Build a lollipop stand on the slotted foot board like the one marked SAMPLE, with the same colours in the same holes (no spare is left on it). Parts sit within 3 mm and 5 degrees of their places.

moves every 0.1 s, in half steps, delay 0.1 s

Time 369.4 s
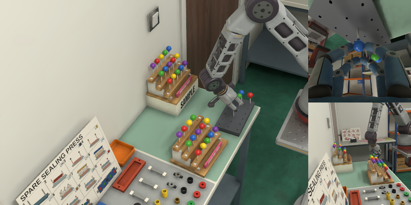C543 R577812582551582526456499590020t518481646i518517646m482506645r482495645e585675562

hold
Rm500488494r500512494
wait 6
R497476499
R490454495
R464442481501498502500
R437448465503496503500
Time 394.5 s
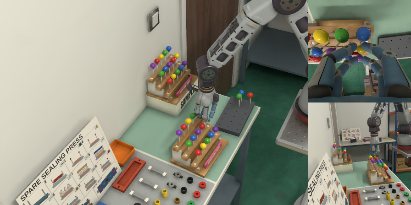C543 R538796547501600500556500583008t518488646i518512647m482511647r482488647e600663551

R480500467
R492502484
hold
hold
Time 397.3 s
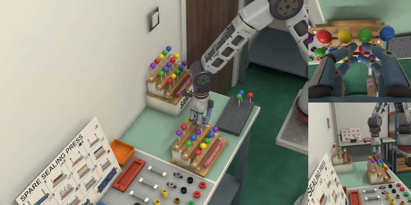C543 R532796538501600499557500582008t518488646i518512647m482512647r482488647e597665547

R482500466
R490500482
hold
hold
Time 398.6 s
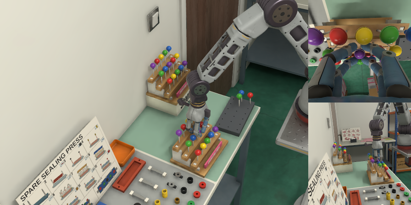C543 R530801533501600499557500582008t518488646i518512647m482512647r482488647e593669545

R501500502
R499500509
R496500512
R496500512
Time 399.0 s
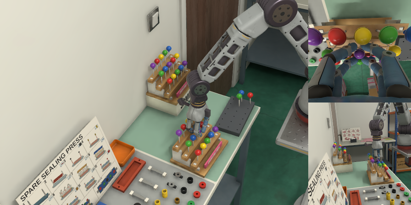C543 R529801534501600499557500582008t518488646i518512647m482512647r482488647e592669545

R499500511
R503500508
R504500505
hold
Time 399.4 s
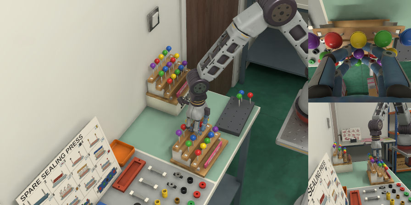C543 R530801536501600499557500582008t518488646i518512647m482512647r482488647e593668546

R500498500
R500496500
R499488498
R499480498
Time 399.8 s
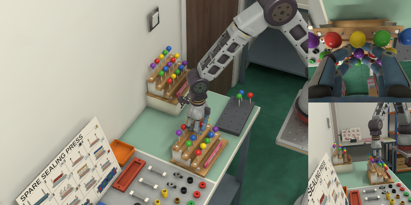C543 R530800536501600499557500582008t518488646i518512647m482512647r482488647e593668546

R496476495
R494480489
R481488469
R472494450
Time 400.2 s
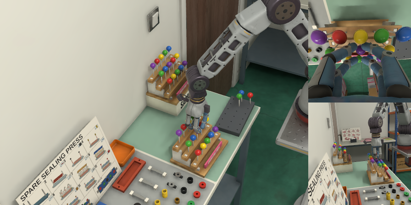C543 R528796533500600499557500582008t518488646i518512647m482512647r482488647e595667545

R470500451
R482500466
R490500484
hold
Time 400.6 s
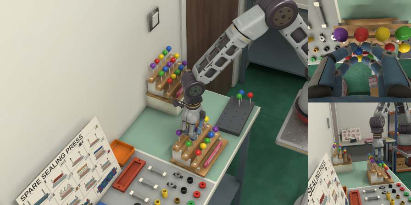C543 R524796526501600499557500582008t518488646i518512647m482512647r482488647e592670541

hold
hold
R502514499
R503526497499498498500
R503528497
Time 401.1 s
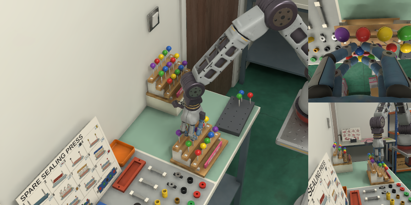C543 R524798525501600499556500583008t518488646i518512647m482512647r482488647e591671541

R502518499
R503510501
R502506499
R501502497
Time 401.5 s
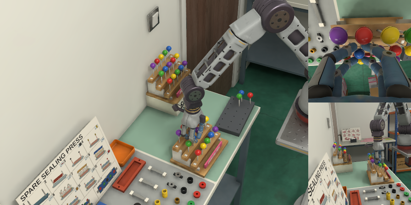C543 R524801525501600499556500583008t518488646i518512647m482512647r482488647e589672541

R503500497
R501500502
R498500507
R496500512
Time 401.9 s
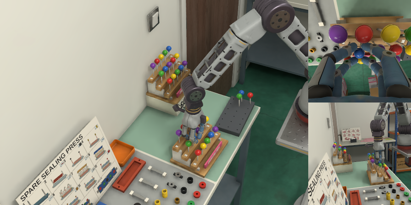C543 R524801526501600499556500583008t518488646i518512647m482512647r482488647e589672541

R496500512
R499500509
R503500508
hold
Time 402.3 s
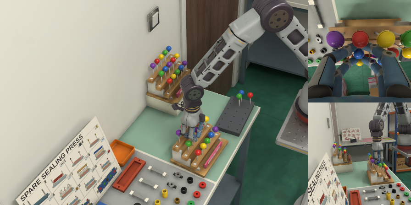C543 R524801527501600499556500583008t518488646i518512647m482512647r482488647e589672542

R501500504
R501500502
R500496500
R499488498
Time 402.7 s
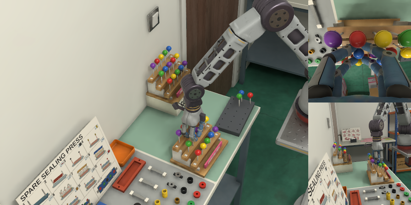C543 R525801528501600499556500583008t518488646i518512647m482512647r482488647e590671542

R497480499
R497476497
R494478489
R485486469
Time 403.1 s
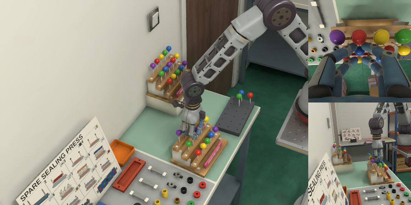C543 R524797527501600499556500583008t518488646i518512647m482512647r482488647e591670542

R475496452
R475500452
R482500466
hold
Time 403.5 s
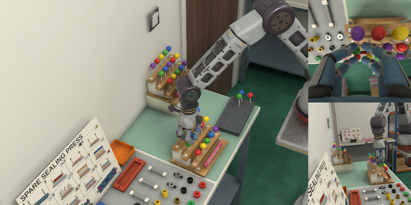C543 R520796519502600499556500583008t518488646i518512647m482512647r482488647e589673538

R498500494
R500500500
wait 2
R500514500501502502500
R500526500
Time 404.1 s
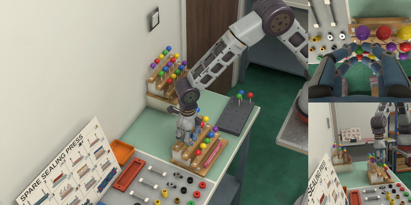C543 R519796518501600499556500583008t518488646i518512647m482512647r482488647e588673538

R502526499
R500516500
R500508500
hold
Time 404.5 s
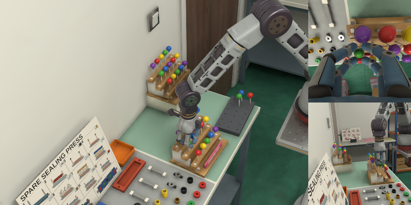C543 R519801518501600499557500582008t518488646i518512647m482512647r482488647e587675537

R499502504
R498502507
R497500510
R498500507
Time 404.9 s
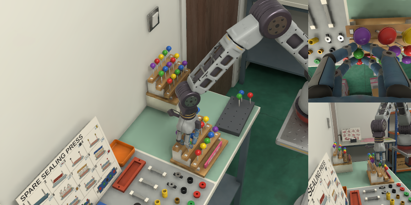C543 R519801519501600499557500582008t518488646i518512647m482512647r482488647e586675538

R500500506
R502500506
hold
hold
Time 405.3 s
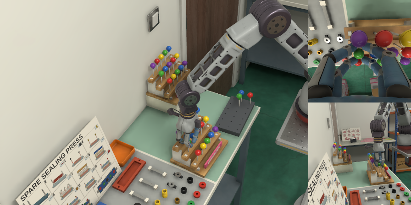C543 R519801520501600499557500582008t518488646i518512647m482512647r482488647e587674538

R503498501
R502496499
R500488500
R499480498
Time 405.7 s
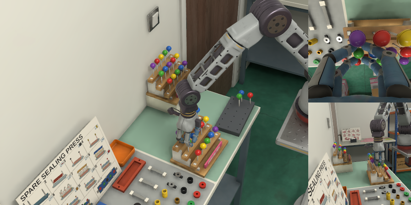C543 R519800520501600499557500582008t518488646i518512647m482512647r482488647e587674538

R503468503
R514462510501500502500
R538472529
R562490546
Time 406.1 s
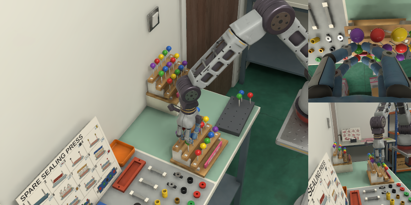C543 R521794522500600500557501582008t518488646i518512647m482512647r482488647e593669540

R577502558
R580504561501500502500
R580504559
R577510558
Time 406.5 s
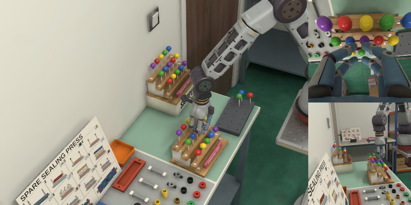C543 R536794533498600500557501582008t518488646i518512647m482512647r482488647e602662546

R562526546
R546542535501500496500
R526546521
R514536510
